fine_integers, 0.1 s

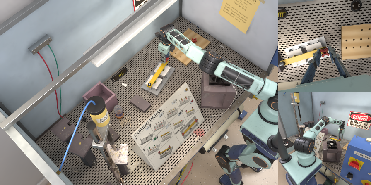R 733 41 109, 10 -1 -100, 18 -98 3, 32. Base. Camera -115 907 1746, 42 -30 -86, -70 -71 -9
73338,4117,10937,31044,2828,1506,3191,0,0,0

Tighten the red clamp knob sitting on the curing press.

73037,4021,11037,31144,2835,1390,4612,-6,0,1
